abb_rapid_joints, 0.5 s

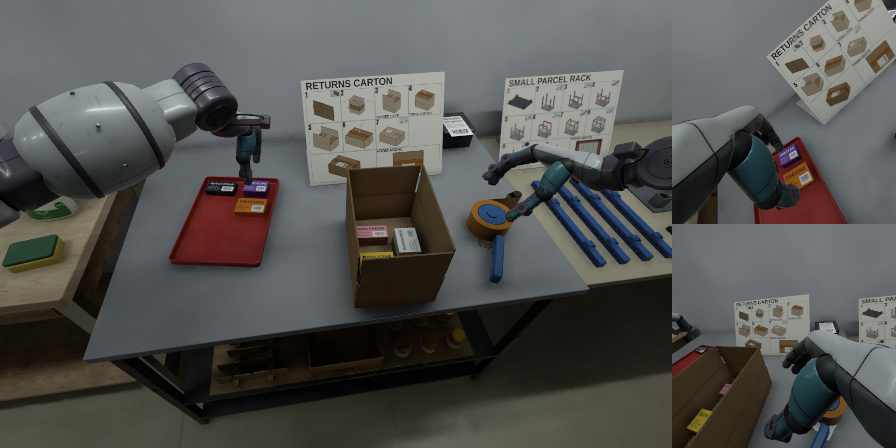R joints 33 86 -31 108 110 -26 18, 627 -420 283, 5 64 -77, 100 -7 1, 91, tips 21 2 154, 30 114 155, 6 113 154. L joints 90 37 -77 92 50 -68 46, 827 107 249, -4 5 -100, -98 19 5, 41, tips 21 -16 153, 21 -100 154, 8 -54 93. Torso joints 508. Base. Head -8 49. Camera 174 -10 755, 66 -9 -75, -13 -99 0
T_ROB_R: MoveAbsJ [32.7,86.4,-30.7,108.3,109.7,-26.1,18.1], vmax, fine, tool0;
T_ROB_R: g_MoveTo 90.9;
T_ROB_R: Set_thumb [21.0,2.1,153.7];
T_ROB_R: Set_index [29.9,113.6,154.6];
T_ROB_R: Set_middle [6.2,113.2,154.5];
T_ROB_L: MoveAbsJ [90.5,36.8,-77.4,91.5,49.9,-68.1,45.8], vmax, fine, tool0;
T_ROB_L: g_MoveTo 40.7;
T_ROB_L: Set_thumb [21.3,-16.0,153.0];
T_ROB_L: Set_index [21.2,-100.0,154.4];
T_ROB_L: Set_middle [8.3,-54.2,92.7];
Set_torso [507.7];
Set_base [0.0,0.0,0.0];
Set_head [-7.5,48.5];

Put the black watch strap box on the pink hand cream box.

T_ROB_R: MoveAbsJ [32.8,86.4,-30.6,108.2,109.7,-26.2,18.0], vmax, fine, tool0;
T_ROB_R: g_MoveTo 90.5;
T_ROB_R: Set_thumb [20.9,2.2,153.7];
T_ROB_R: Set_middle [6.1,113.2,154.6];
T_ROB_L: MoveAbsJ [88.4,36.7,-75.6,67.9,61.2,-50.7,20.4], vmax, fine, tool0;
T_ROB_L: g_MoveTo 40.3;
T_ROB_L: Set_thumb [21.3,-16.1,153.1];
T_ROB_L: Set_index [21.2,-99.8,154.4];
T_ROB_L: Set_middle [8.1,-53.9,92.2];
Set_base [-0.1,0.0,0.0];
